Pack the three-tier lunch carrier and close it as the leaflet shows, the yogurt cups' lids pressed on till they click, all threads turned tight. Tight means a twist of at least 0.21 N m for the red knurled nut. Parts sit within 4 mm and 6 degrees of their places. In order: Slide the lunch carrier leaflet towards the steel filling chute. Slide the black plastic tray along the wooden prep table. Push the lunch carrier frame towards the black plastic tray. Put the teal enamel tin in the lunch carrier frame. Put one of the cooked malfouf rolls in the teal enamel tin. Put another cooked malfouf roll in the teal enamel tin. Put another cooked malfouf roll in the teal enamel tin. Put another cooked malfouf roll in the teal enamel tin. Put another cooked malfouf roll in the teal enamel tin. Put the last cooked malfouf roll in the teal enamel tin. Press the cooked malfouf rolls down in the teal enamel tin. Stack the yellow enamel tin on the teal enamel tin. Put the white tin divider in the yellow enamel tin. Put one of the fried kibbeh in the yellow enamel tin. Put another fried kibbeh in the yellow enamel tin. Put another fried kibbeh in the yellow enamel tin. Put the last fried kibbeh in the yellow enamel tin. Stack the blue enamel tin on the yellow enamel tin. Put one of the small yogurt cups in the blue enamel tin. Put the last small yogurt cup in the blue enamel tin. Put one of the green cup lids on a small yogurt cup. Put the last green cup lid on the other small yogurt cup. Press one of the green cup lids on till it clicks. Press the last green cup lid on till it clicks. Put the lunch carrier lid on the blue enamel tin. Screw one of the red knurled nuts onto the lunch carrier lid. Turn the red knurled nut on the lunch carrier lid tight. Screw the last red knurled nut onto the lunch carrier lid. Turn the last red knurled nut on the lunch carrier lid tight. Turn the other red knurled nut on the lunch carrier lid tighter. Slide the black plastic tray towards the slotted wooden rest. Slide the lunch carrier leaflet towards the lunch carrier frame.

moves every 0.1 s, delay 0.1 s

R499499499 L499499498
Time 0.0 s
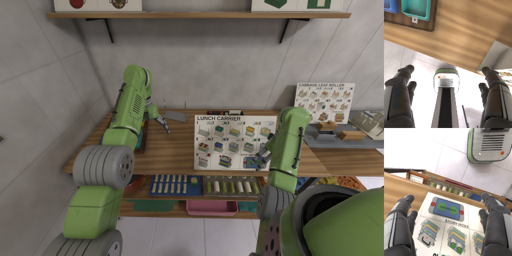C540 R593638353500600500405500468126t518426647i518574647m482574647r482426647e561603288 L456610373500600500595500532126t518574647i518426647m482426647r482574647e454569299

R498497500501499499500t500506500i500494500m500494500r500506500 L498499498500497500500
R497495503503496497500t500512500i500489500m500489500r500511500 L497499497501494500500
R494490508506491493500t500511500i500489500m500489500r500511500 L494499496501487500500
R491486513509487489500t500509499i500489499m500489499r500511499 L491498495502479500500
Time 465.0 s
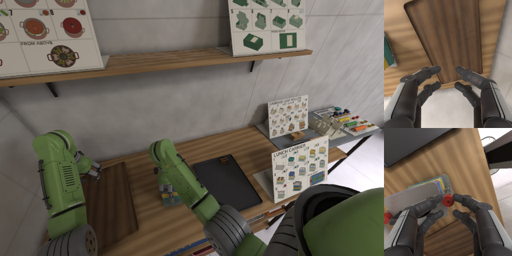C540 R476661335499600500498500400017t518484647i518516647m482517647r482483647e526614278 L389644339492598515401494484027t518521647i518479647m482478647r482522647e428614267

R501499499501445500500e499501501 Le499499501
R501499499500445500500
R501500500500446500500
R501500499500445500500
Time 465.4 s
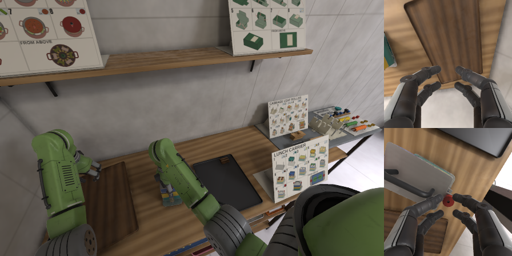C540 R476660335500600500572500431017t518484647i518516647m482517647r482483647e526613278 L389643339492599515401494484027t518521647i518479647m482478647r482522647e428614267

R501501499500445500500
R501502499501446501500
R501503499500450501500
R502504499500456500500
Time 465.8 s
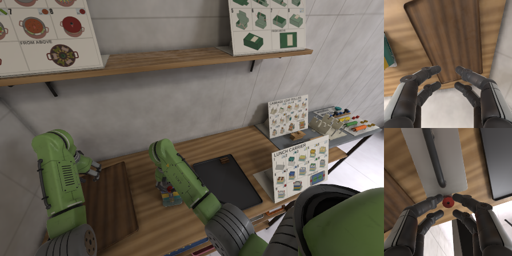C540 R476661335500600500600500505017t518484647i518516647m482517647r482483647e527609277 L389643339492599515401494484027t518521647i518479647m482478647r482522647e428614267

R501508499500470500500
R501512499500486500500
R501509499
R501503500501499501500
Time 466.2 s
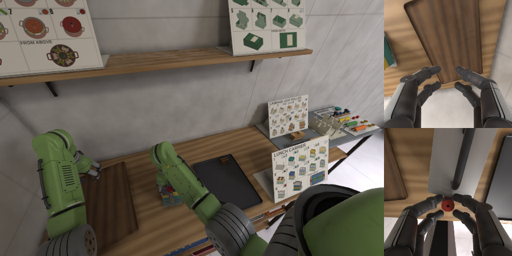C540 R476665335500600500591500541017t518484647i518516647m482517647r482483647e527609277 L389643339492598515401494484027t518521647i518479647m482478647r482522647e428614267

R501500499
R501499499500500500500
hold
hold
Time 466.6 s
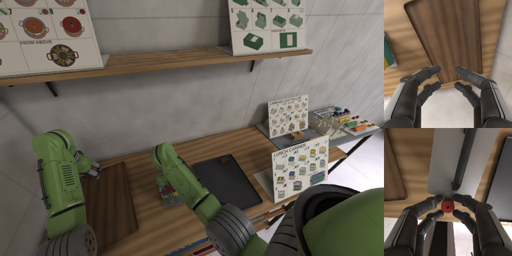C540 R476666335500600500591500541017t518484647i518516647m482517647r482483647e527610277 L389643339492598515401494484027t518521647i518479647m482478647r482522647e428614267

Rt500502500i500497500m500497500r500503500
Rt500505500i500494500m500495500r500505500
Rm500495500r500505500
Rt500505500i500494500m500495500r500506500
Rt500505500i500494500m500495500r500506500
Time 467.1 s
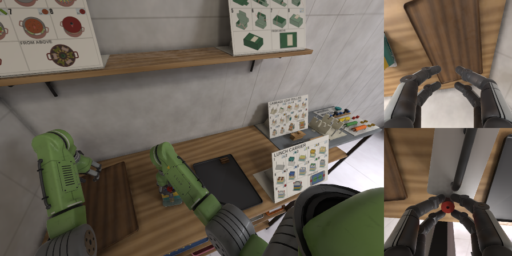C540 R476666335500600500591500541006t518489647i518511647m482512647r482488647e527609277 L389643339492599515401494484027t518521647i518479647m482478647r482522647e428614267

Rt500505500i500494500m500495500r500503500
Rt500505500i500495499m500499499r500500499
Rt500502499i500496498m500496498r500505498
Rt500505497i500491495m500489495r500512495
Rt500507496i500488494m500486494r500515494
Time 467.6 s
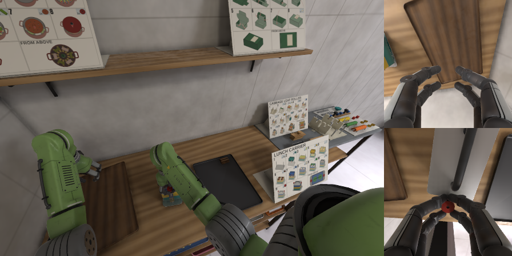C540 R476666335500600500591500541000t518493647i518507647m482510647r482489647e527609277 L389644339492599515401494484027t518521647i518479647m482478647r482522647e428614267

R501499499500501500500
R501499499500510500500m500488495e499507501 Le500499501
R501499500500522500500
R501499500500536500500
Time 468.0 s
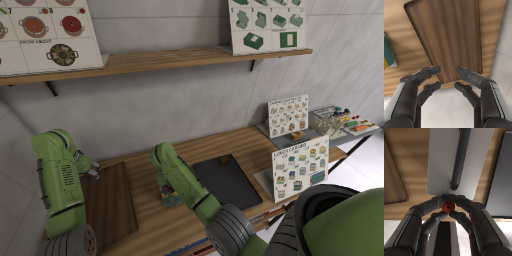C540 R476665335500600500595500531000t518493646i518505646m482509646r482492646e527610277 L389643339492598515401494484027t518521647i518479647m482478647r482522647e428613267

R501499500500547500500t500508496i500489494m500487494r500513494
R502499500501552500500t500509495i500487493m500485493r500514493
R502499500501553500500t500510495i500486493m500485493r500515493
R501499499500554500500
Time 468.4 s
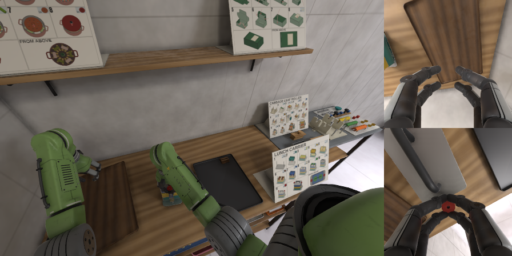C540 R476665335500600500593500463000t518493646i518504645m482507646r482494646e527614277 L389643339492599515401494484027t518521647i518479647m482478647r482522647e428612267

R501498499500554500500
R501498499500553500500
R501499499500553500500
R501499499500554500500
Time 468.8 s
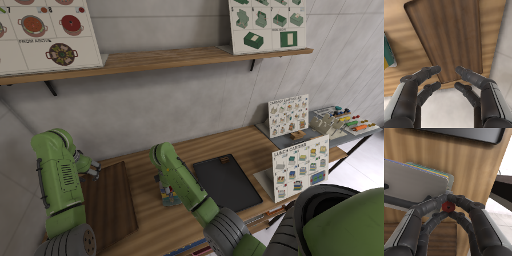C540 R476665335500600500537500407000t519493646i518504645m482507646r482494646e526618277 L389643339492599515401494484027t518521647i518479647m482478647r482522647e428612267

R501498499500554500500
R501498499500554501500
R500499499500553501500
R500499500500553500500
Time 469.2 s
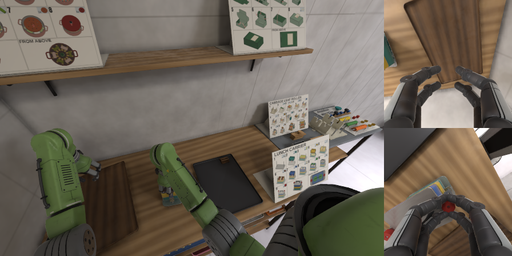C540 R476665335500600501458500409000t519493646i518504645m482507646r482495646e525623278 L389643339492598515401494484027t518521647i518479647m482478647r482522647e428612267

R500498500499553500500i500486493e497501503
R500498500499554500500e499497501
R500499500500554500500
R500498500500553500500e499502502
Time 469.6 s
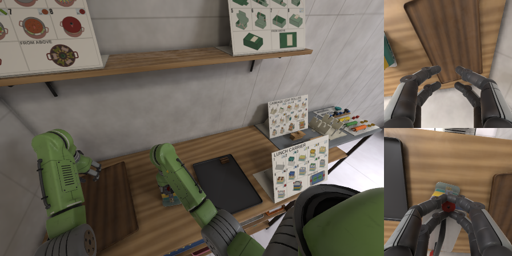C540 R476666335500600500405500467000t519493646i518504646m482507646r482495646e525626279 L389643339492598515401494484027t518521647i518479647m482478647r482522647e428613267

R500498500500553501500e500499501
R501499501500554500500e500498501
R501498501500554500500e500498502
R501498501501553500500e500499502
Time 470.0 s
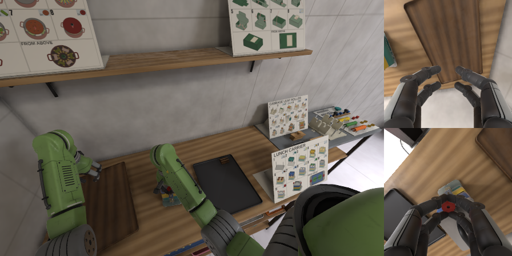C540 R476666335500600499411500546000t519493646i518504646m482506646r482495646e525627280 L389644339492598515401494484027t518521647i518479647m482478647r482522647e428613267

R501498501501553500500e500500502
R502499501500554500500r500515492
R502499501500552500500
R502498501500543500500
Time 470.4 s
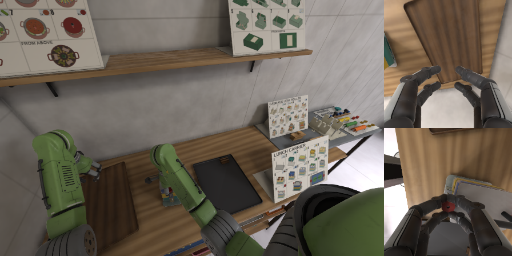C540 R476666335500600500480500598000t519493646i518504645m482506646r482494646e524628280 L389644339492598515401494484027t518521647i518479647m482478647r482522647e428613267

R502498500500532500500
R502498500501518500500
Rt500509496i500488494m500488494r500512494
Rt500508497i500490495m500490495r500511495
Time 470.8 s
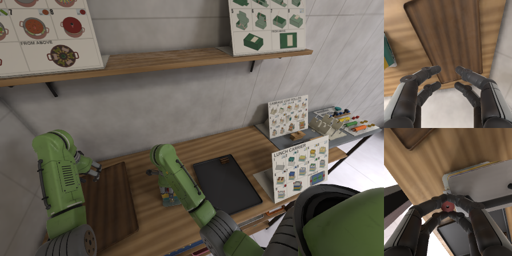C540 R476666335500600500511500599000t519493646i518504646m482506646r482494646e524630280 L389644339492599515401494484027t518521647i518479647m482478647r482522647e428613267

Rt500509496i500488494m500488494r500512494
Rt500510495i500486493m500486493r500514492
Rt500508497i500490496m500490496r500510495
Rt500507497
Rt500504498i500495497m500495497r500506497
Rt500497499i500504499m500503499r500497499
Rt500492500i500511500m500509500r500491500
Rt500491501i500512501m500510501r500490501
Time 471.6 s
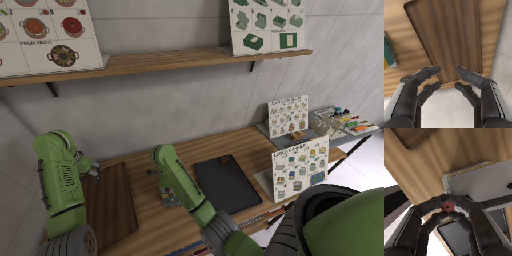C540 R476666335500600500510500599000t519491646i518506645m482507645r482492646e524630280 L389644339492599515401494484027t518521647i518479647m482478647r482522647e428613267

Rt500492501i500512501r500490501
Rt500497501r500495501
R501500500t500499500i500509502r500499500
hold
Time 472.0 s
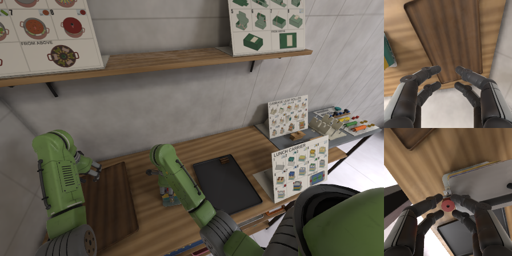C540 R476666335500600501510499600014t519483647i518513645m482516646r482483647e524630280 L389644339492598515401494484027t518521647i518479647m482478647r482522647e428613267

R502495501499498500500i500508502
R502489500499494500500
R502489500500480500500i500506502
R502493499500464500500i500503501
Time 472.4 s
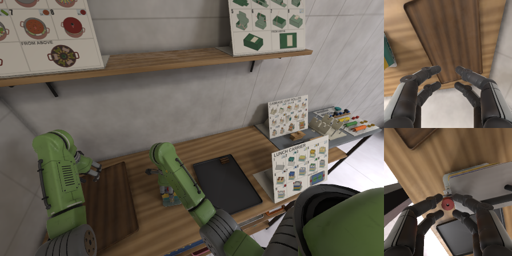C540 R476664335500600500506500600020t519483647i518519647m482516646r482483647e524628280 L389644339492599515401494484027t518521647i518479647m482478647r482522647e428613267

R501495498500453500500i500497500
R500495498500448500500i500495499
R501497499500446500500
R501499500500446500500i500497499
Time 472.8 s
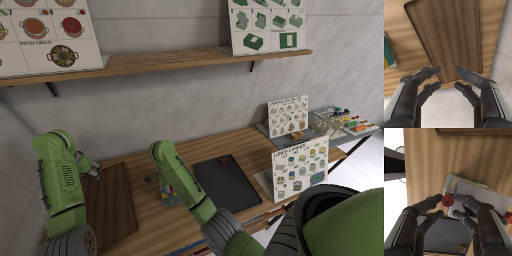C540 R476661335500600500436500577020t519483647i518519647m482516646r482483647e524622279 L389644339492598515401494484027t518521647i518479647m482478647r482522647e428613267

R501500500500446500500
R501499499500446500500
R501499499500446500500
R501500499500446500500
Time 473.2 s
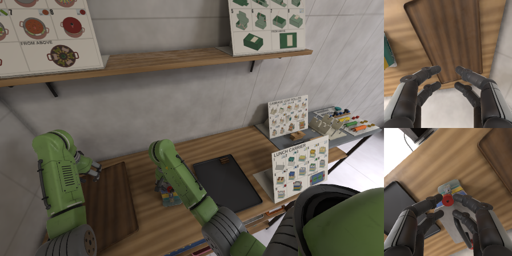C540 R476661335500600500401500516018t519483647i518517647m482516646r482483647e525619279 L389644339492599515401494484027t518521647i518479647m482478647r482522647e428613267

R501499499500446500500
R501499499500446500500
R501499499500446500500
R501499499500446501500e500497500
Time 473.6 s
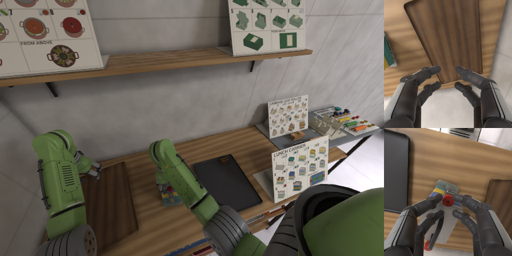C540 R476661335500600500421500439018t519483647i518517647m482516646r482483647e526615278 L389644339492598515401494484027t518521647i518479647m482478647r482522647e428613267

R501500499500446501500e500501500
R501500499501446500500e499502501
R501499499501446500500
R501499499500446500500e499500501 Le499499501
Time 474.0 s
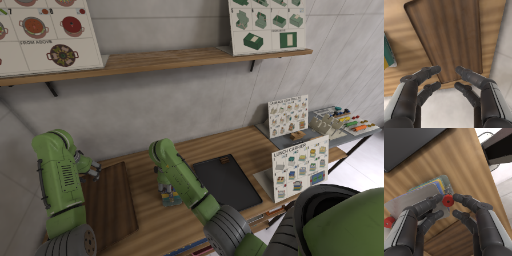C540 R476660335500600500490500400018t519483647i518517647m482516646r482483647e526614278 L389643339492598515401494484027t518521647i518479647m482478647r482522647e428613267

R501499499500446500500e499502502
R501500499500446500500e499501501
R501499499500446500500e499499501
R501499499501446500500e499500501
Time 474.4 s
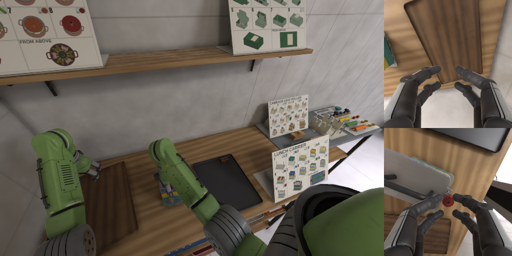C540 R476660335500600500565500424018t519483647i518517647m482516646r482483647e526614278 L389643339492599515401494484027t518521647i518479647m482478647r482522647e428612267

R501501499501446500500e500501500
R501502499500446500500e500500501
R501503499500450500500e500502501
R501505499500456501500
